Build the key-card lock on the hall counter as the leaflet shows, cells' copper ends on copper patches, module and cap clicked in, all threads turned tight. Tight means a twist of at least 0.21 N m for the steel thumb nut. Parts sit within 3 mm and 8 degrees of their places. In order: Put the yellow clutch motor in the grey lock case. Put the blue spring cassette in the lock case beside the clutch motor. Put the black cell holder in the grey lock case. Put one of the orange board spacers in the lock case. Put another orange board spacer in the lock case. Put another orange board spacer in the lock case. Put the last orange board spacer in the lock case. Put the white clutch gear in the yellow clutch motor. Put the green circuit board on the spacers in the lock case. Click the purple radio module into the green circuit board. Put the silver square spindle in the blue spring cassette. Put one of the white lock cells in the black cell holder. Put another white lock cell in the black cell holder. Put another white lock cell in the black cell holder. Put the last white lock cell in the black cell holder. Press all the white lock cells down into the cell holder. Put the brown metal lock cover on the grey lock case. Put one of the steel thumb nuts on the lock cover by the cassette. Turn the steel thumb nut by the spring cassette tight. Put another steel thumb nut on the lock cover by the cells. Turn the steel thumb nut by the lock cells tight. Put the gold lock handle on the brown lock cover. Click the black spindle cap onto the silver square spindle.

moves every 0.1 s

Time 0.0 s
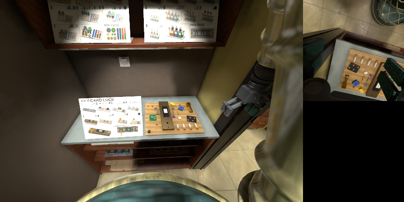C541 R605593339500600500400499495112e527460288

hold
R500498500
R500493500e500493500
R499486500e500486500
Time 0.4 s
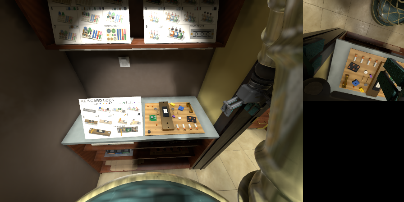C541 R605593339500600499400499495112e526461288

R499480499e500480500
R499476499e499478498
R500474500e498478498
R500476500e499479499
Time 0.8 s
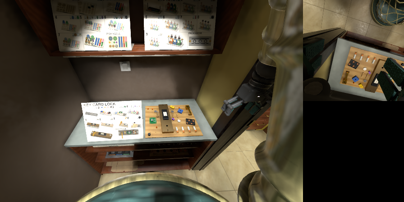C541 R605592339500600499400499495112e526461287

R500478500e500479500
R500480500e500479500
R500480500e500480500
R499480500e500480500
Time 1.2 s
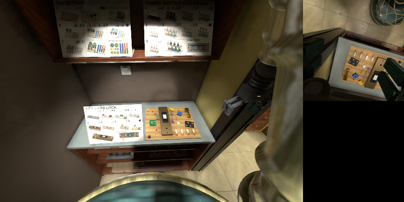C541 R605592339499600499400499495112e526460287

R499480500e500480501
R500480500e501480501
R500480500e501479500
R500480499e500480500
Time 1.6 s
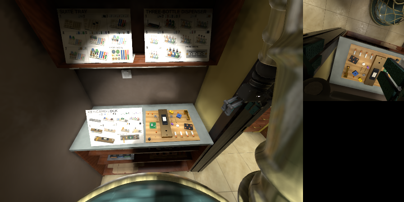C541 R605592339500600499400499495112e526461287

R500481499e500480501
R499484500e502480503
R499490500e503485504
R500497500
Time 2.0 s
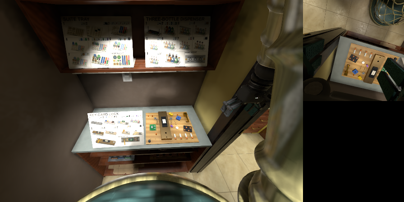C541 R605594339499600499400499495112e527461288

hold
hold
hold
hold
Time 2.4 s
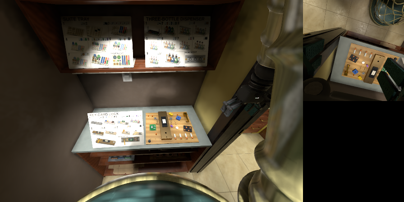C541 R605594339499600499400499495112e527460289

Re503498497
Re512494491
Re519491486
Re520491486
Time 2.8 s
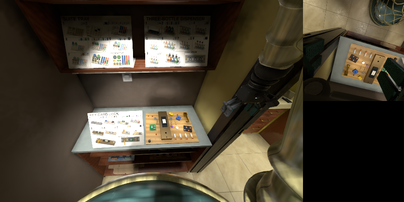C541 R605593339500600499400500495112e531458285

hold
hold
hold
B500500501
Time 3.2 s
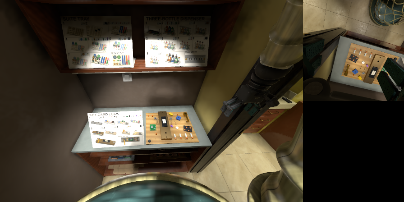C541 R605593339500600499400499495112e534457283

B500500507
B500500518
B500500530
R497500502 B500500542
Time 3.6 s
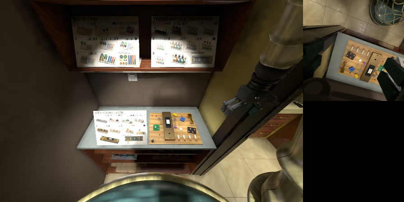C541 R605593339499600500400499495112e535457283

B500500552
B500500560
R499499500 B500500567
B500500573
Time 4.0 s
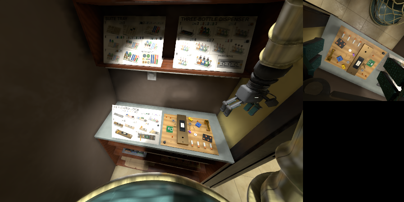C541 R605593339499600499400499495112e535457283

B500500576
B500500577
B500500575
B500500573
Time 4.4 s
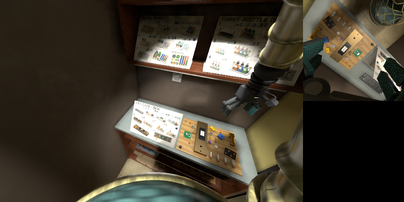C541 R605593339500600499400500495112e535457282

B500500569
B500500562
B500500554
B500500544
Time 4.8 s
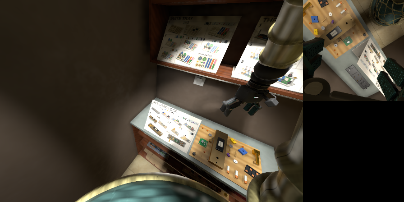C541 R605593339500600499400500495112e535457283

B500500533
R501500498 B500500520
B500500509
hold
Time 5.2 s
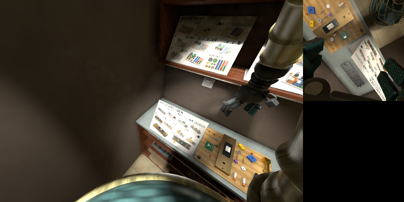C541 R605593339500600499400500495112e534457283

R501500499
hold
hold
hold
B500500502
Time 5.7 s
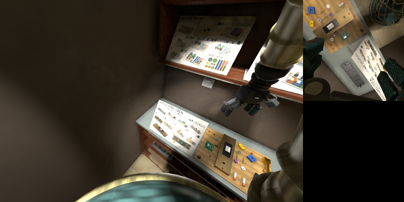C541 R605594339500600499400499495112e534457283

B500500508
B500500518
B500500528
R498500501 B500500537
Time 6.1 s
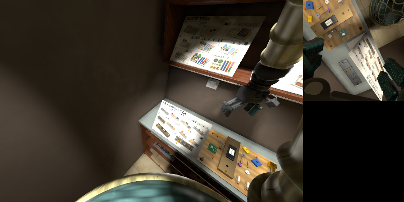C541 R605594339499600500400499495112e534457283

B500500546
B500500555
R499499501 B500500562
R498499501 B500500567
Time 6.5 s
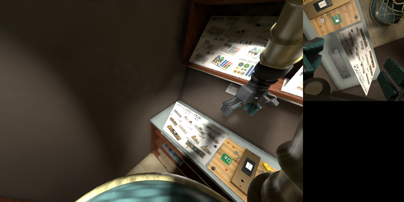C541 R605594339499600499400499495112e534457283

B500500572
B500500576
B500500580
R499500500 B500500580
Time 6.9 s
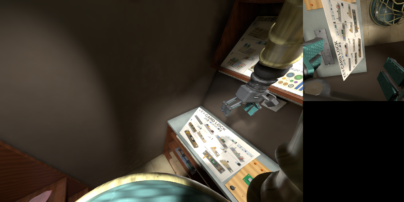C541 R605594339500600499400499495112e533457283

B500500580
B500500580
B500500577
B500500573
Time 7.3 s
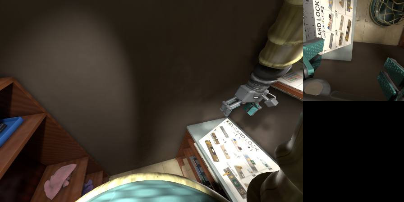C541 R605594339500600499400500495112e534457283

B500500568
B500500561
B500500555
R501500499 B500500547
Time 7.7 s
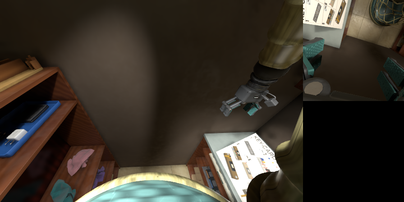C541 R605594339500600499400500495112e534457283

B500500538
B500500528
R501499498 B500500519
B500500509
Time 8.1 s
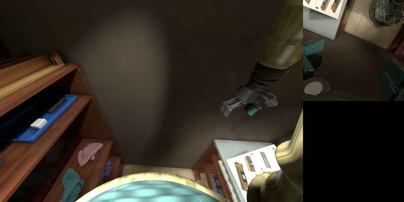C541 R605594339500600499400500495112e534457283

B504500497
B514500483
B526499469
R501502503 B537499455
